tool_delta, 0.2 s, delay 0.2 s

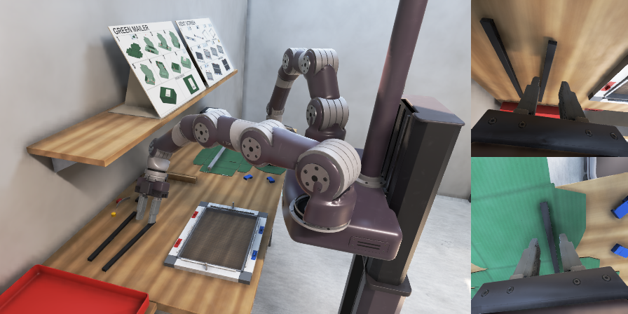R 188 628 1317, -1 100 0, -25 0 -97, 35. L -260 626 819, -17 86 -48, 93 -1 -36, 35. Base. Camera 681, 2 44 90, 100 -4 0

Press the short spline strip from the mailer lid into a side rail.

R500501501 L500500500 B500500500
